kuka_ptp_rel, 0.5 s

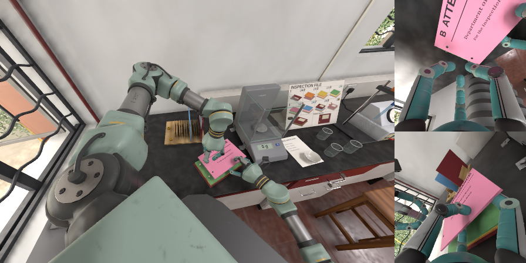R joints 34 11 -62 79 -72 25 -94, 492 180 957, 25 96 -10, 7 -12 -99, 57, tips 0 15 130, 37 30 147, -38 30 147. L joints 97 51 -115 123 -117 90 -5, 376 251 1006, -13 2 -99, 66 -74 -10, 24, tips 0 20 146, 17 -10 147, -17 -10 147. Torso joints 489. Base. Head 43 45. Camera 86 57 1527, 51 48 -71, 68 -73 0

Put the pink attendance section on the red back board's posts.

R: PTP_REL {A1 -0.95, A2 0.51, A3 -1.43, A4 1.88, A5 -1.03, A6 -2.35, A7 1.85}
R: GRIP(42.4)
L: PTP_REL {A1 -0.02, A2 -0.02, A3 0.00, A4 -0.09, A5 0.03, A6 -0.01, A7 -0.07}
